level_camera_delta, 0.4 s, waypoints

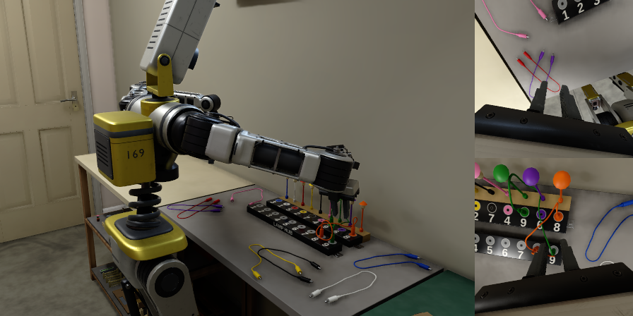R 319 524 1244, 18 95 24, 81 -1 -58, 25. L -99 428 1531, 0 100 -1, -2 -1 -100, 25. Base. Camera 643, 0 27 96, 100 1 0

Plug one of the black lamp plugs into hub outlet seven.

R463505470471463516500 L500500500
